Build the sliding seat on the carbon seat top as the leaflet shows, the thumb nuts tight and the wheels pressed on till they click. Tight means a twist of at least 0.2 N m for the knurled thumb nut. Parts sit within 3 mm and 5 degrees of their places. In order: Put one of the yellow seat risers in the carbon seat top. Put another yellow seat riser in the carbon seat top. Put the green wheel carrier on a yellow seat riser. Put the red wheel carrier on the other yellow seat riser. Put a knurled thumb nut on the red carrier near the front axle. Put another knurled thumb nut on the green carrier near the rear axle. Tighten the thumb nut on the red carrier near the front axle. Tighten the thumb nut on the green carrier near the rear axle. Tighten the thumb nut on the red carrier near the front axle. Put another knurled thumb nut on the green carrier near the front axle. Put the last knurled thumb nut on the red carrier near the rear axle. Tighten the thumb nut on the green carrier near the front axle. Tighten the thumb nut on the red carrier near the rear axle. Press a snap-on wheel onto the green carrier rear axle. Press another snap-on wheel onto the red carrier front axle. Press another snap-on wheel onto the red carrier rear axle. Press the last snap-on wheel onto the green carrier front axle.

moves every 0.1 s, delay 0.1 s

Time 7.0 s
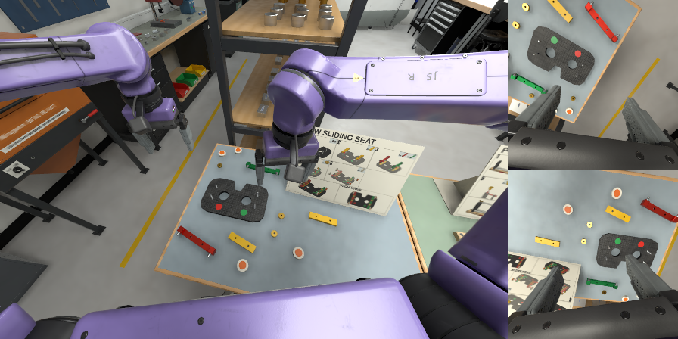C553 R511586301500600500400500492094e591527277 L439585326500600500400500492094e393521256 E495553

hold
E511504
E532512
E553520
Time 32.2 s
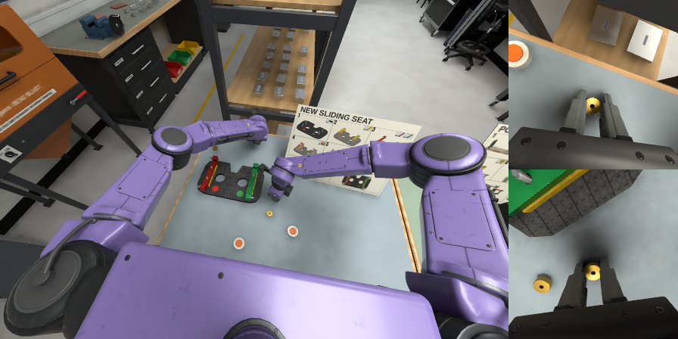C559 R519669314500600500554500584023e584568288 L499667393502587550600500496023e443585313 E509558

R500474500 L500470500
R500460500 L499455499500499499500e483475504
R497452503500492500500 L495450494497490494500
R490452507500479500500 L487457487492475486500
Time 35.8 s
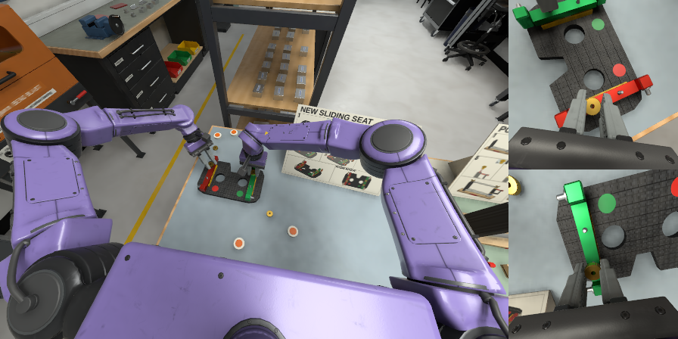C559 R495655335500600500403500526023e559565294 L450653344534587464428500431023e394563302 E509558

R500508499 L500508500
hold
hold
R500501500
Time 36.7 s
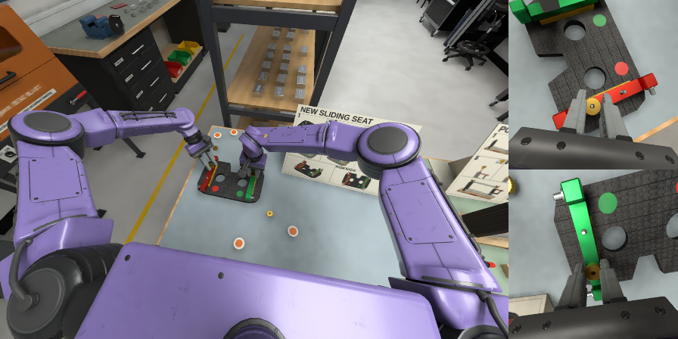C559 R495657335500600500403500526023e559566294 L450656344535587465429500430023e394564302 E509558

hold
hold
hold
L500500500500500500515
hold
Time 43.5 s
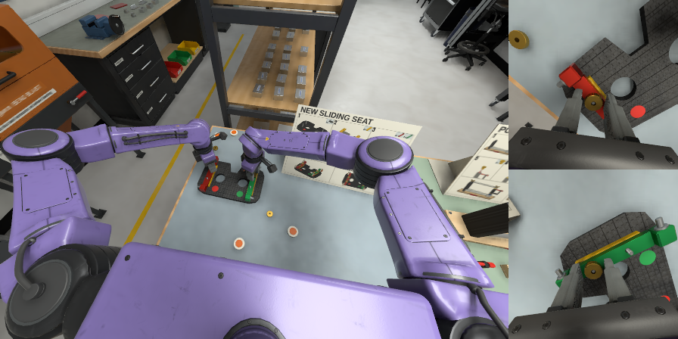C559 R495659335500600499449499414034e562575294 L449659346500600500548500412034e388572298 E509558

R501500500501445500500 L500500500500445500500
R500500500500433500500 L500500500500433500500
R500500500500429500500 L500500500500429500500e504493503
R500500500500428500500 L500500500500428500500
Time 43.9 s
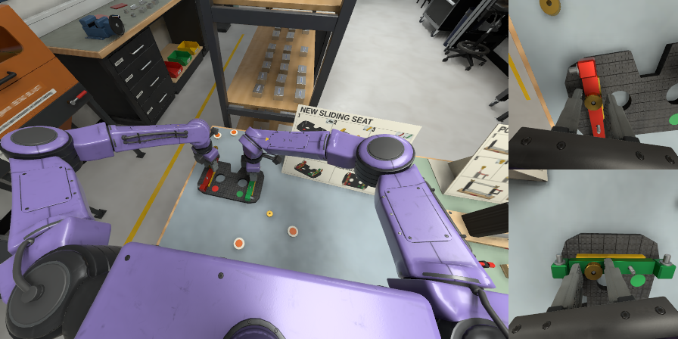C559 R495659335500600500507500400034e562574294 L448659346500600500589500455034e388570298 E509558

R500500500500427500500 L501500500500428500500e503494502
R500500500500427500500 L500500500500428500500
R500500500500428500500 L500500500500428500500e503494502
R500499500500428501500 L500500500500427500500
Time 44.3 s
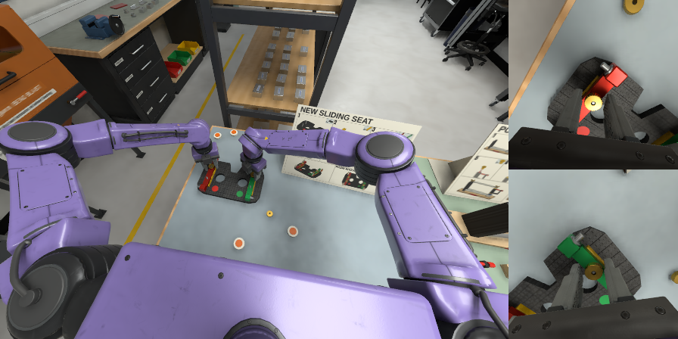C559 R495659335500600500578500438034e560572294 L448659346500600500594500535034e389568299 E509558

R500499500500428501500 L500499500500427500500
R501500500500427500500 L501499500500427500500e505492503
R501500500501427500500 L500499500500428500500
R500500500501428500500 L500500499500428500500
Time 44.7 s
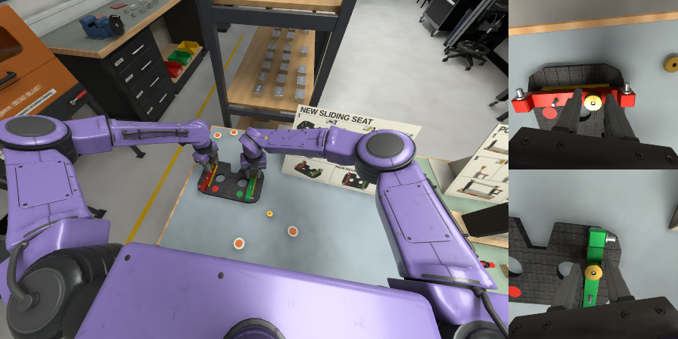C559 R495659335500600499599500516034e560571294 L449659346500600500537500593034e390565300 E509558

R500500500500428500500 L500500500500428500500e505489502
R500500500500428500500 L500500499500428500500
R500500500500428500500 L500500500500428500500e507490503
R500500500500427501500 L500500500500428500500
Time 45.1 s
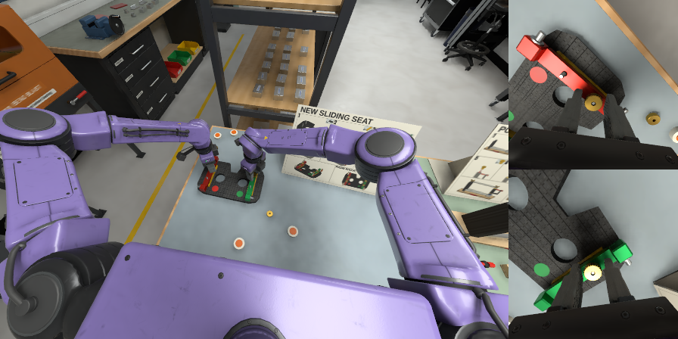C559 R495659335500600500555500584034e559570294 L449659346500600501456499590034e392561300 E509558

R500500500500427501500 L500500500500428499500e508488503
R500500500500428500500 L500499500500427499500
R500500499500428500500 L500499500500427500500e509488503
R500500499500428500500 L500500500500427500500
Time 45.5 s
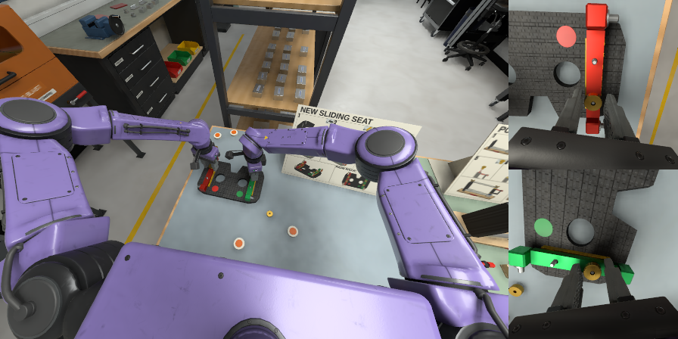C559 R495659335500600500465500594034e559569294 L448659346500600501402500518034e396556302 E509558

R500500500500427500500 L501500500500428500500
R500499500500427500500 L500500500500428500500e513484503
R500499500500440500500 L500499500500440500500
R500500500500462500500 L500499500500462500500
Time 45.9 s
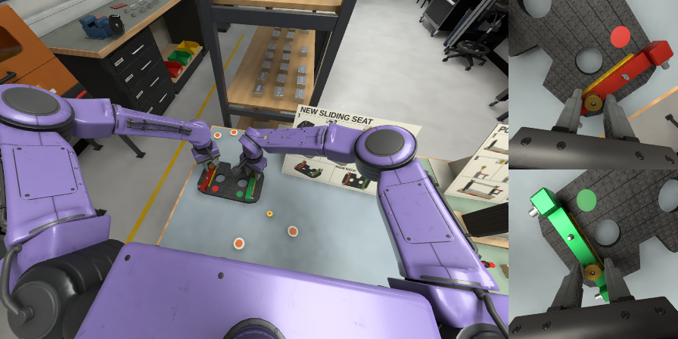C559 R495659335500600500412500547034e558568294 L449659346500600500414500448034e399552302 E509558

R500500500
L500500500
hold
hold
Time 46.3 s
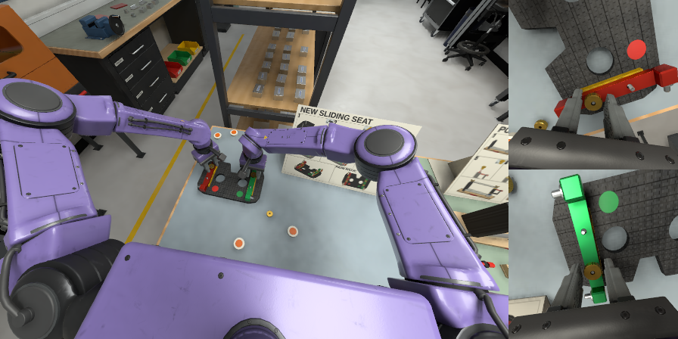C559 R495659335500600500403500525034e558568294 L449659346500600500429500430034e401550303 E509558

R500500500500501500466 L500500499500500500466
hold
hold
hold
R500500500500503500500 L500500500500504499500
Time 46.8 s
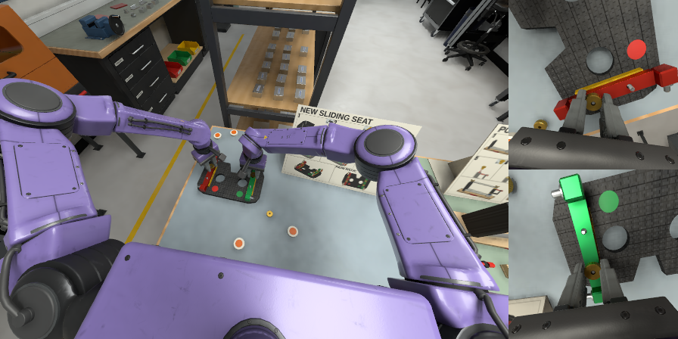C559 R495659335500600500403500526024e558568294 L448659346499600500429500430024e401550303 E509558

R500500500500523500500 L501500500500523500500
R500500500500545500500 L501500500500546500500e488512497
R500500500500562500500 L501500500500563500500
R500500500500569500500e500499500 L500500500500570500500e485518496
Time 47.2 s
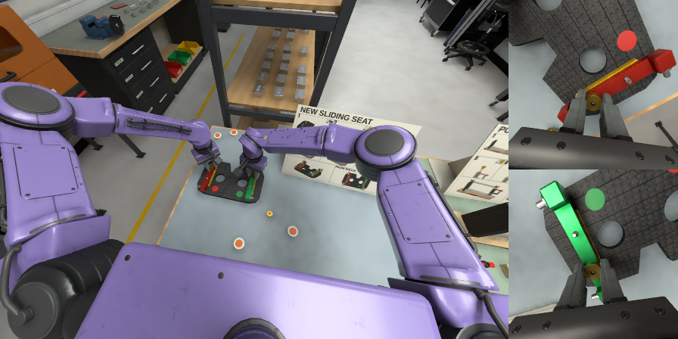C559 R495659335500600500415500553024e558568294 L448659346500600500411500455024e400551303 E509558

R500500500500572500500 L500500500500572500500
R500500500500573500500 L500500500500572500500e489516497
R500500500500573500500 L501500500500572500500
R500499500500572500500 L501499500500572500500e491513497
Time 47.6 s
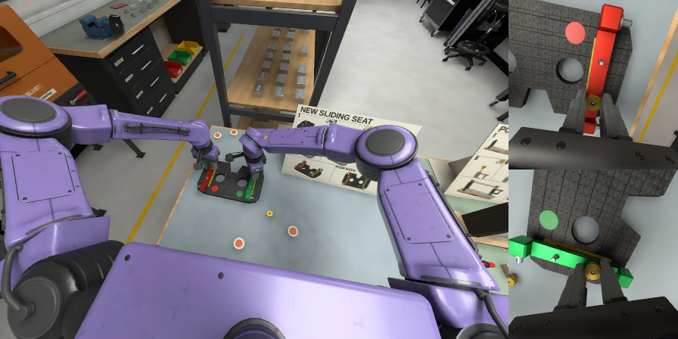C559 R495659335500600500481500598024e559568294 L448659346500600501406500534024e395556301 E509558

R499499500500572500500 L501499500500573500500
R499499500500572500500 L501499499500573500500e492514497
R499499499500572500500 L501499499500572501500
R500499499500573500500 L501499499500572501500e494514498
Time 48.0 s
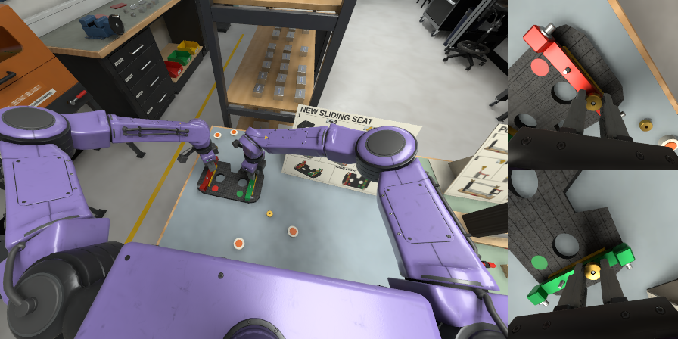C559 R495659335500600500568500574024e559569294 L448659346500600500472500596024e392562300 E509558

R500499499499573500500 L501499499500572500500
R500499499499573500500 L501499499500573500500
R500499500499572500500 L500499499500573500500e496509498
R500499500500572500500 L500499499500572500500
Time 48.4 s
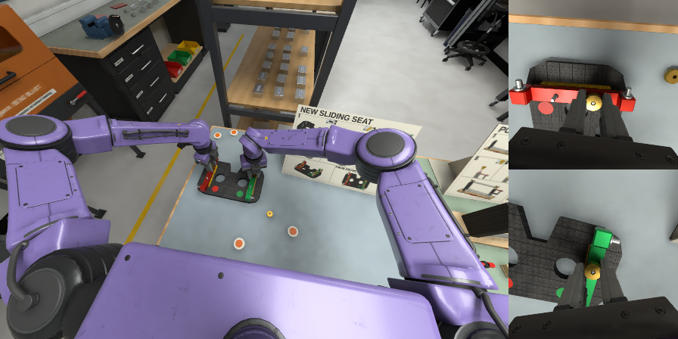C559 R495659335500600500600500510024e560570294 L449659346500600500543500590024e391565299 E509558

R500499500500572500500 L500499500500572500500e495510497
R500499499500573500500 L500499500500572500500
R500499499500573500500 L500499500500573500500
R500499499500572500500 L500499499500573501500e498509499
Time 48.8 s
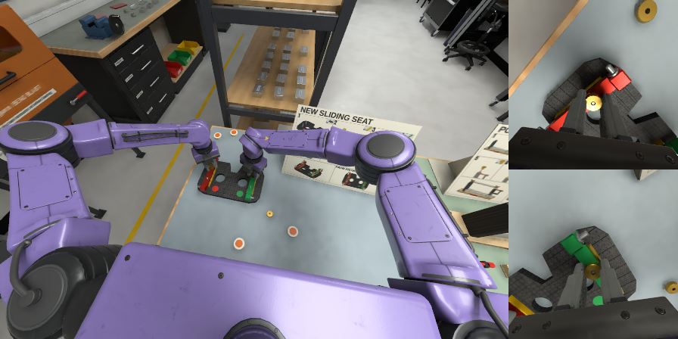C559 R495659335500600500574500433024e561572294 L449659346500600500596500529024e389568299 E509558

R500499499499572500500 L500499499500572501500
R500499499499572500500 L500499499500572501500
R500499499499573500500 L500499499500572501500e497507498
R500499499499569500500e500501500 L500499500500569501500
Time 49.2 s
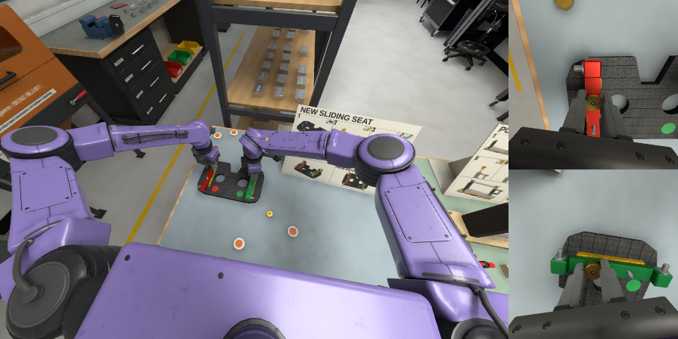C559 R495659335500600500501500400024e562574294 L449659346500600500586500449024e388570298 E509558

R500499499499550500500 L500499500500550500500
hold
L500499500500510500500
hold
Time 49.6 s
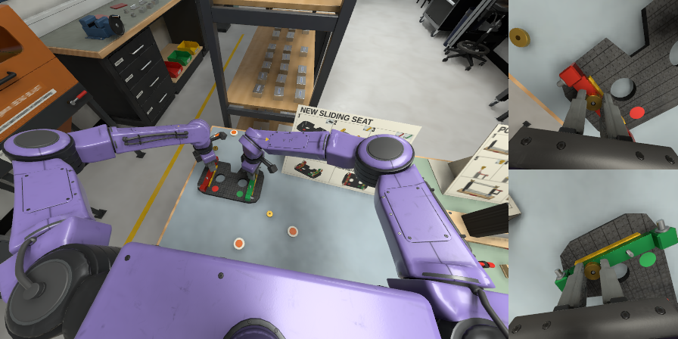C559 R495660335500600500450500413024e561574294 L449660346500600500548500413024e388572298 E509558

hold
L500499499
hold
hold
R501498499
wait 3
R501498499500500500510 L500499499500500500510
hold
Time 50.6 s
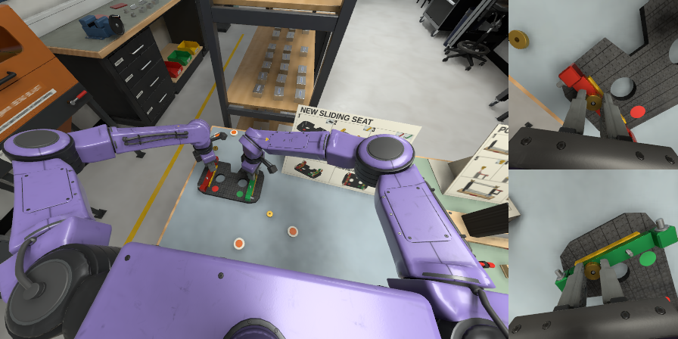C559 R495660335500600500449500414024e562574294 L449660346500600500547500412024e388572298 E509558

hold
hold
R500500500499488500500 L500500500500488500500
R500500500500466500500 L500500500500465500500e500498500
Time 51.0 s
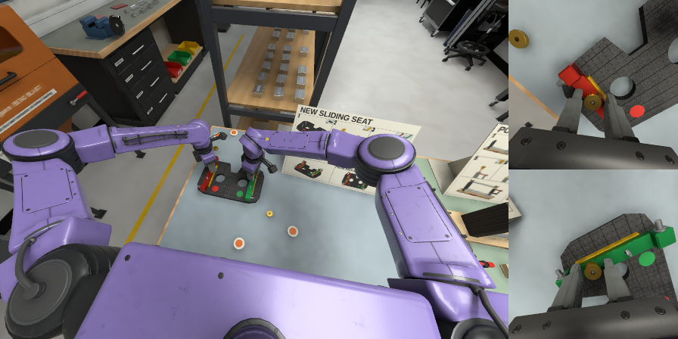C559 R495659335500600500450500414034e562574294 L449659346500600500548500412034e388572298 E509558

R500500500500445500500 L501500500500445500500
R500500499500433500500 L501499500500433500500
R500500499500429500500 L500499500500429500500e503492502
R500500500500428500500 L500500500500428500500
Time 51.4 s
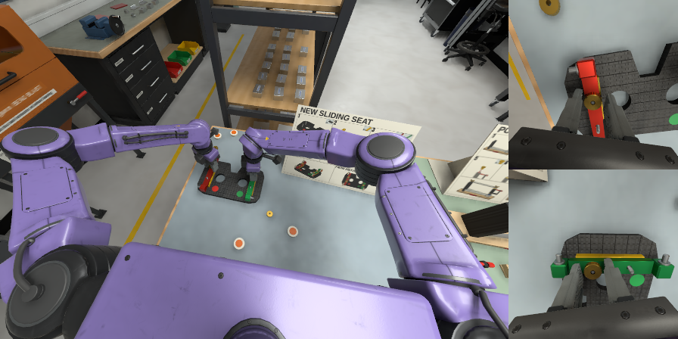C559 R495659335500600500517500401034e561572294 L449659346500600500593500464034e389570299 E509558

R500500500500428500500 L500500500500428500500e503495502
R500499500500428500500 L500500500500428500500
R500499500500428501500 L500500500500428500500e503494502
R500500500500428501500 L500499500500427500500
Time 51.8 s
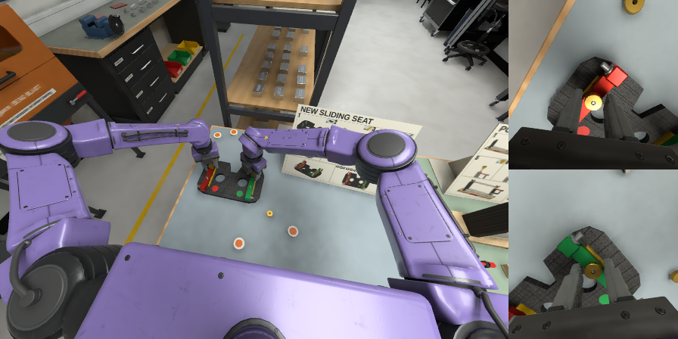C559 R495658335500600499578499438034e560571294 L449659346500600500594500535034e389568299 E509558

R500500500500427501500 L500499500500427500500e505492503
R500500500501427500500 L500500500500428500500
R500500500501427500500 L500500500500428500500e504491502
R500500500501428500500 L500500499500428500500
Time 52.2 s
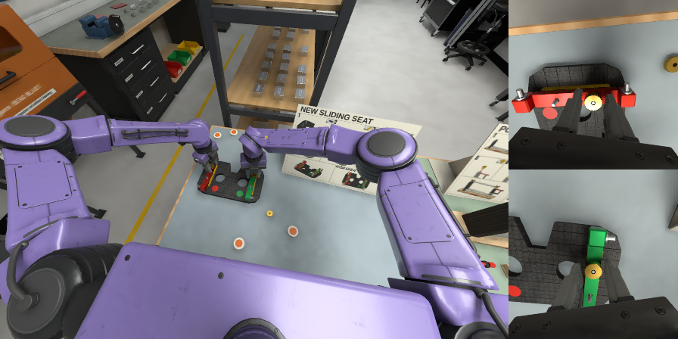C559 R495658335500600500597500526034e560569294 L448659346500600500527500596034e391564300 E509558

R500500500500428500500 L500499499500427500500e506490503
R500500500500428500500 L500500500500428500500
R500499500500428500500 L500500500500428500500e507489503
R500499500500428500500 L500500500500428500500
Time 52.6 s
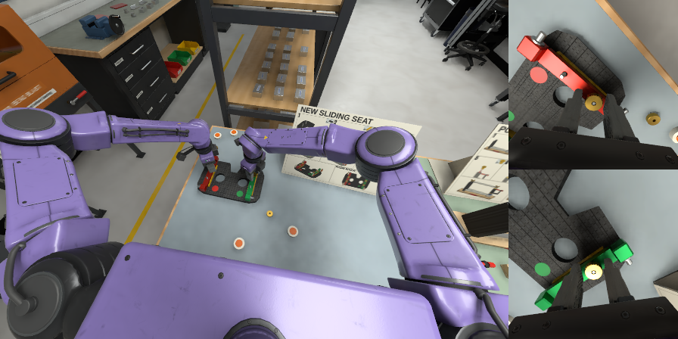C559 R495659335500600500555500584034e559569294 L449659346500600501456500590034e392561300 E509558

R500500499500427500500 L501499500500427500500e508488503
R501500499500427500500 L501499500500427499500
R501500500500427500500 L500499500500428500500e507489502
R501500500500428501500 L500500500500428500500
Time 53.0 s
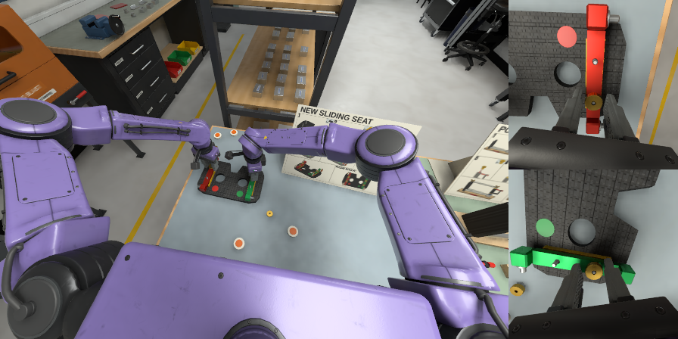C559 R495659335500600500475500597034e559568294 L449659346500600501404500528034e395557301 E509558

R500500500500428501500 L500500500500428500500
R500500500500428500500 L500500500500428500500e513484503
R500499500500440500500 L500499500500440499500
R500499500500462500500 L500499500500462500500
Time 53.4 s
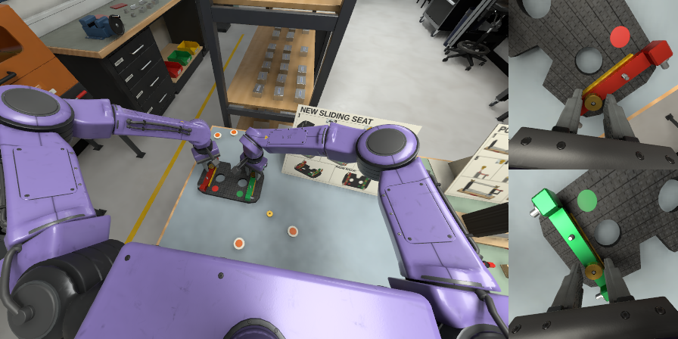C559 R495659335499600500412499547034e559567294 L449659346500600500414500449034e399552302 E509558

hold
R500500500 L500500500
hold
hold
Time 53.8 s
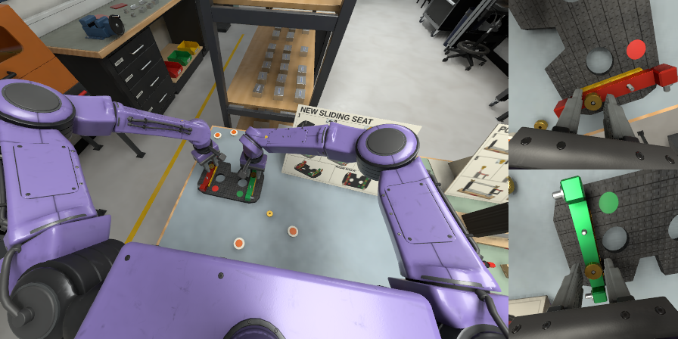C559 R495659335499600500403499525034e559567294 L449659346500600500429500430034e401550303 E509558

hold
hold
hold
R500501500
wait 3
R500500500500500500466 L500500500500500500466
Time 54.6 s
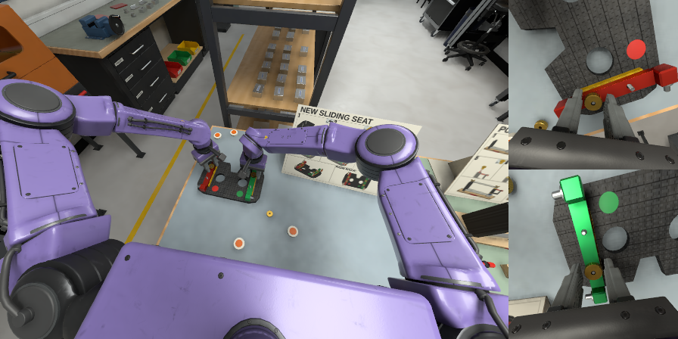C559 R495659335499600500403499526034e559567294 L449659346500600500428500430034e401550303 E509558

hold
hold
hold
R500499500500504500500 L500500500500503500500
R500499500500523500500 L500500500500523500500e493506498
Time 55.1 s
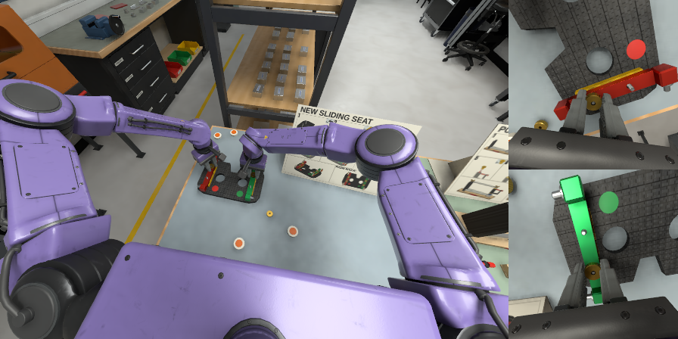C559 R495659335499600500403499526024e559568294 L449659346500600500428500430023e401550303 E509558

R500499500500545500500 L500500499500545500500
R500499500500562500500 L500500499500562500500e485516496
R500499500500569500500 L500500499500569500500
R500499499500572499500 L500500500500572500500
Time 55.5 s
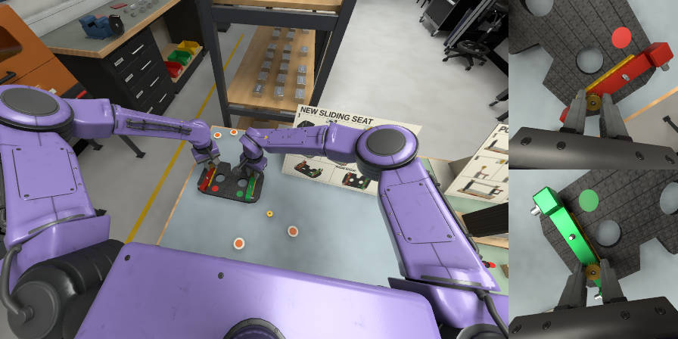C559 R495659335499600500421499561024e559568294 L449659346500600500407500464023e398553302 E509558

R500499499499572500500 L500500500500572500500e489515497
R500499499499572500500 L500500500500572500500
R500499499499572500500 L500500499500572500500e491514497
R500499499499573500500e500500500 L500500499500573500500
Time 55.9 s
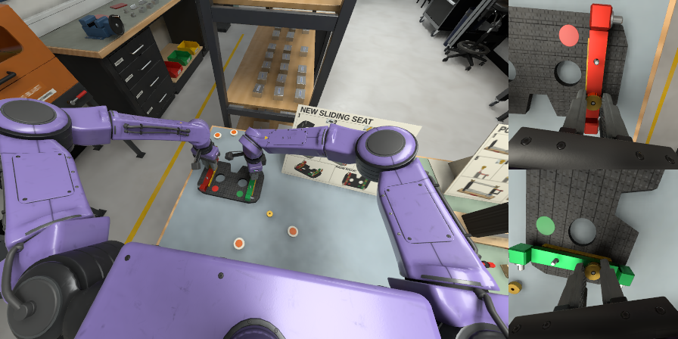C559 R495659335500600500491500600024e559569294 L449659346500600500410500544023e394558301 E509558

R500499499499573500500 L500500499500573500500
R500499499499573500500 L500500499500572500500e493513497
R500499499499572499500 L500500499500572501500
R500499499499572500500 L500500499500572501500e495511498
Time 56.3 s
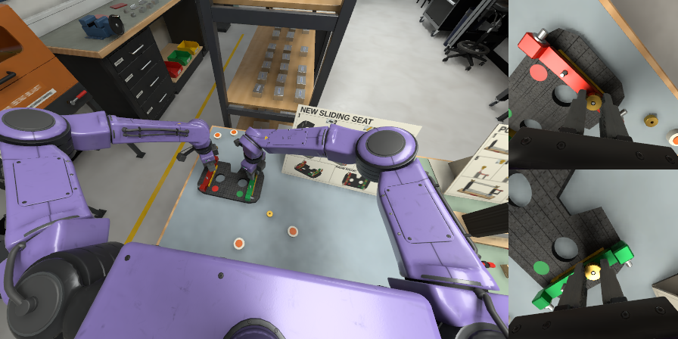C559 R495659335500600500568500573023e559569294 L449659346500600500472500596023e392562300 E509558

R500499499500572500500 L500499500500573501500
R500499500500573500500 L500499500500573500500e496510498
R500499500500573500500 L500499500500572500500
R500499500500573500500 L500499500500572500500e496511498
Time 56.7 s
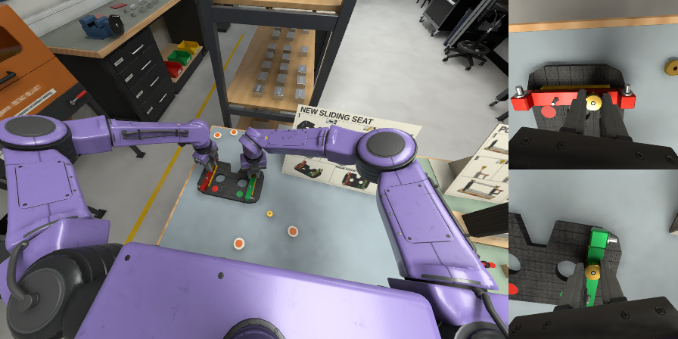C559 R495659335500600500600500500023e560570294 L448659346500600500552500585023e390565299 E509558

R500499500500572500500 L501499499500572500500
R500499499499572500500 L501499499500573501500
R500499499499572500500 L501499499500573501500e498509499
R500499499499573500500 L501499499500573501500
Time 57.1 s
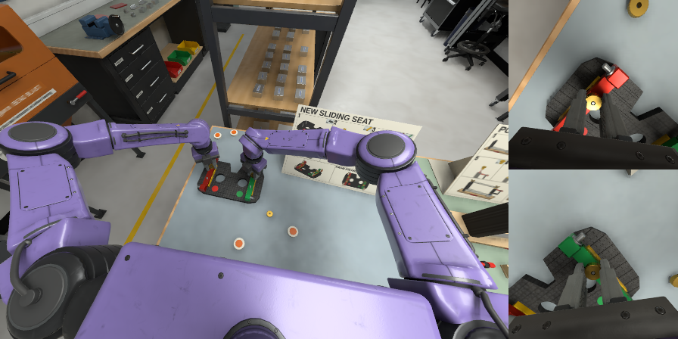C559 R495659335500600500559500419023e561572294 L449659346500600500600500509023e389569298 E509558

R500499499499573500500 L500499499500572500500
R500499499499573500500 L500499499500572500500e497508498
R500499499499568500500e501503500 L500499499500568500500
R500499499499549500500 L500499499500549500500
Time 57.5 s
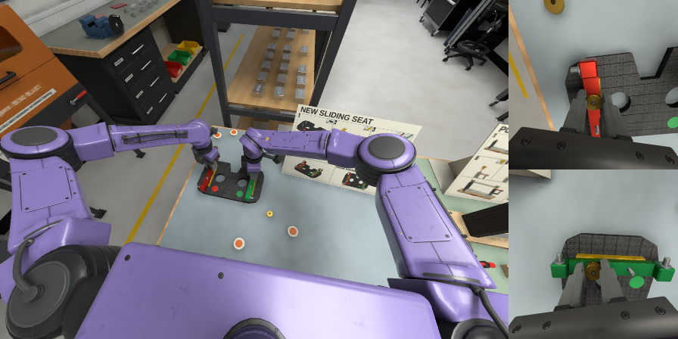C559 R495659335499600500490500401023e562574294 L449659346500600500580500440023e388571298 E509558

R500499499499527500500 L500499499500527500500
hold
hold
hold
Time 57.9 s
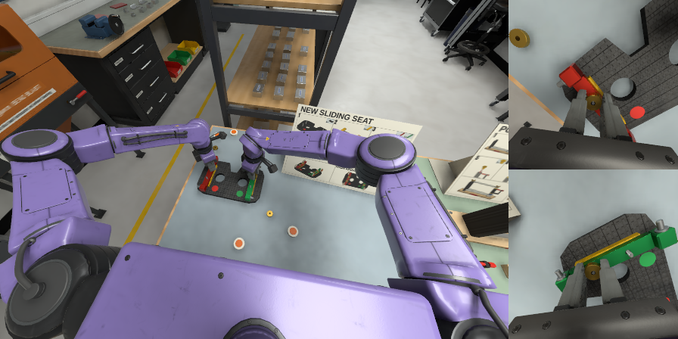C559 R495659335500600500449500414023e562574294 L449659346500600500548500412023e388572297 E509558

R500499499500500500500
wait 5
R500498499 L501498499
hold
hold
R500498499500500500511 L501498499500500500511
hold
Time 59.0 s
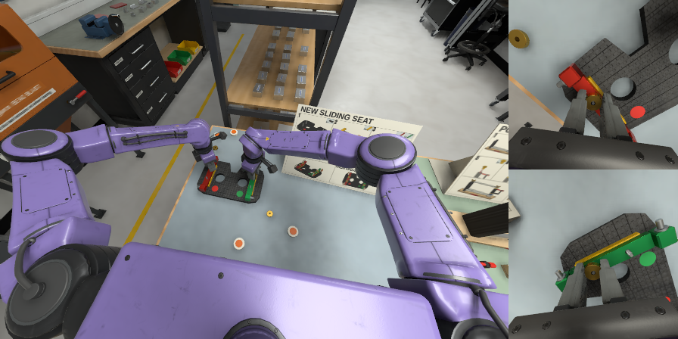C559 R495659335500600500449500414023e562573294 L449659346500600500548500412023e388572297 E509558

hold
hold
R500500500500496500500 L499500500500497500500
R500500500500477500500 L499500500500477500500
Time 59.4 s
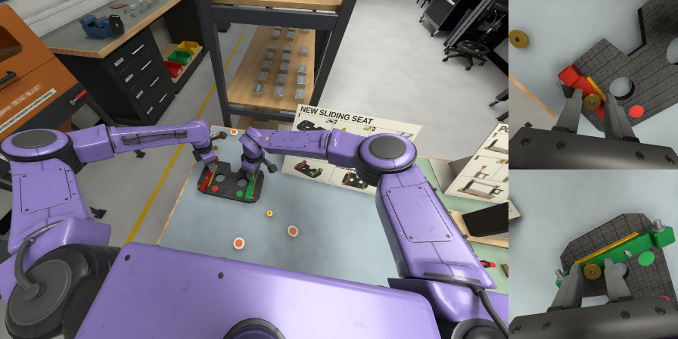C559 R495658335500600500449500414034e562573294 L449658346500600500548500412034e387572298 E509558

R500500500500455500500 L500500500500455500500
R500500500500438500500 L500500500500438500500e502495502
R500500500500431500500 L500500500500431500500
R500500500500428500500 L500500500500428500500
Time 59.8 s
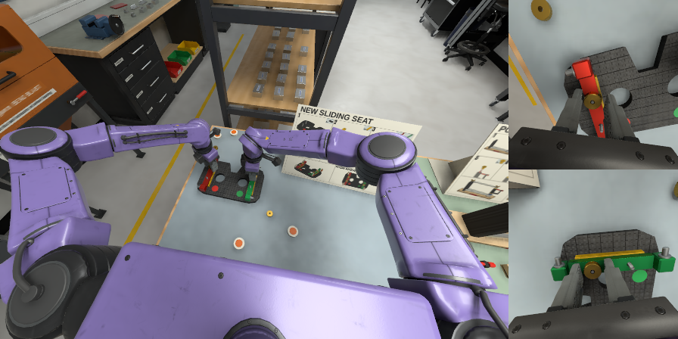C559 R495659335500600500496500400034e561573294 L449659346500600500584500445034e388571298 E509558

R500500500500427500500 L500500500500427500500e503493502
R500500500500427500500 L500500500500427500500
R501500500500428500500 L500500500500428500500
R501500500500428500500 L500499500500428500500e502492501
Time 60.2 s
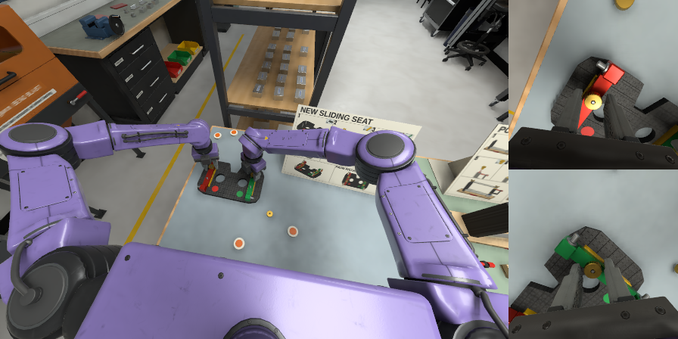C559 R495659335500600499572500430034e560571294 L449659346500600500597500525034e389568299 E509558

R500500500500428501500 L500499500500428500500
R500499500500428501500 L500500499500428500500
R500499500501428501500 L501500500500428500500e504491502
R500500500501427500500 L501500500500427500500
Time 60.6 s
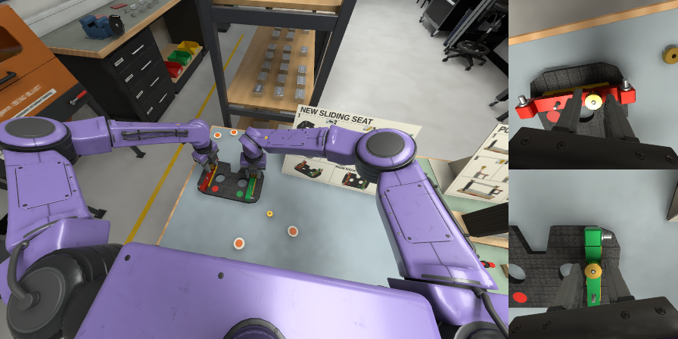C559 R495659335500600499600500505034e560570294 L449659346500600500547500588034e390565299 E509558

R500500500501427500500 L500499500500427500500e504492502
R500500500500427500500 L500499500500427500500
R500500500500428500500 L500499500500428500500
R500500500500428500500 L500500500500428500500e507489503
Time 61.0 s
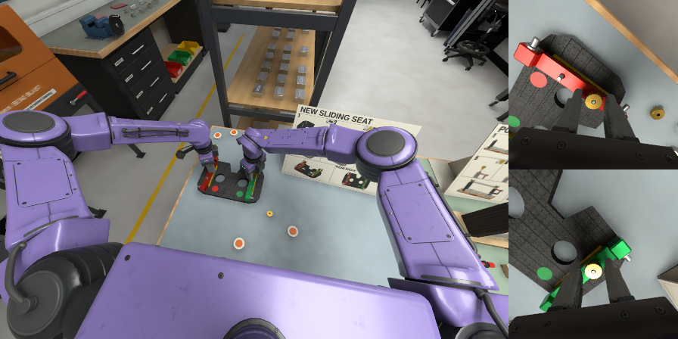C559 R495659335500600500563500578034e559569294 L449659346500600500466500594034e392562300 E509558

R500500500500428500500 L500500500500428500500
R500500499500428500500 L500500499500428499500e506490502
R500500499500428500500 L500499500500428499500
R500499500500428500500 L500500500500428500500e508487502
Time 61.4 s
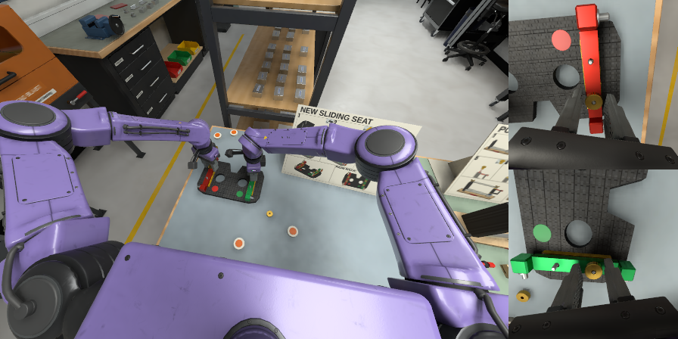C559 R495659335500600500475500597034e559568294 L449659346500600500404500528034e395557301 E509558

R500499500500427500500 L500500500500427500500
R501499500500427501500 L500500500500427500500e512486503
R501500500500431501500 L500499500500431500500
R501500500500451500500 L500499500500451500500
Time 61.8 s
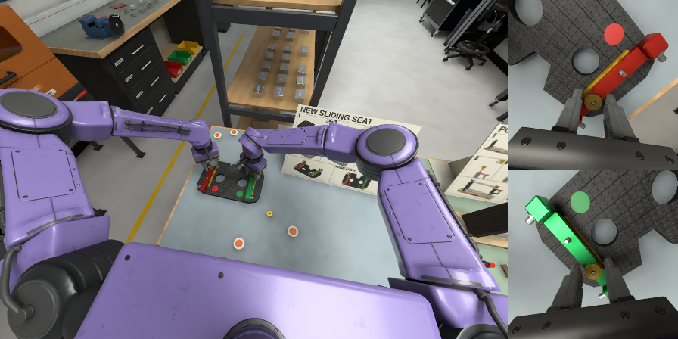C559 R495659335500600500417500556034e559567294 L449659346500600500410500457034e398553302 E509558

R500500500500473500500 L500499500500473500500
hold
hold
hold
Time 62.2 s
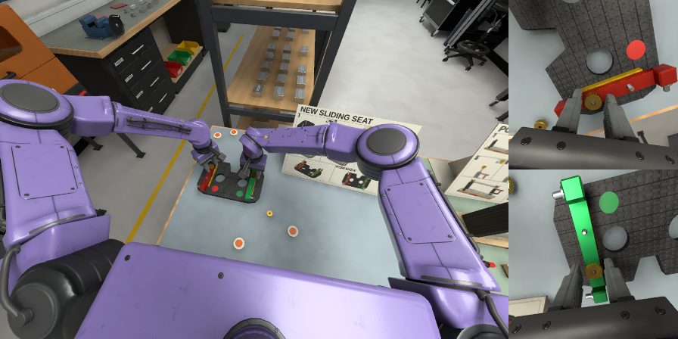C559 R495659335499600500403499525034e559567294 L449659346500600500429500430034e400550303 E509558

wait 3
R500500500 L500501500
hold
hold
L501500500
